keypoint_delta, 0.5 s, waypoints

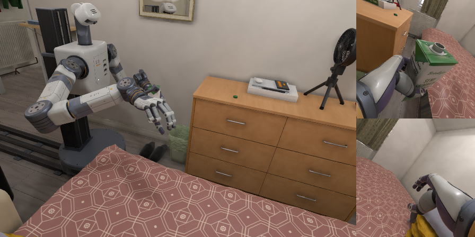R -14 380 592, 46 71 -53, 47 -71 -53, 46, tips 15 16 124, 24 77 125, 6 77 125, -10 40 66, -21 39 59. L -103 573 1152, 2 56 -83, -100 0 -3, 62, tips 15 -6 125, 21 -83 125, 4 -84 125, -13 -84 122, -27 -79 109. Base. Camera 1242, 3 50 87, 100 -7 0

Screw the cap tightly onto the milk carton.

R499500500499503502503496498t500500500i500500500m500500500r500500500l500500500 L500500500514499500485499500t500470496i499517498m500509499r500505500l500500500 B500500665
